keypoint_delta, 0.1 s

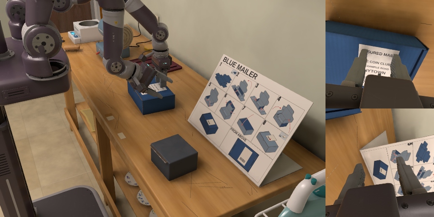R 5 559 1078, 76 57 31, 53 -82 21, 60. L -7 630 1266, 1 100 0, 37 0 -93, 44. Base. Camera 724, 0 52 86, 100 0 0

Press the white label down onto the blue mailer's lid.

R500500501 L500500500500500500500500500 B500500500
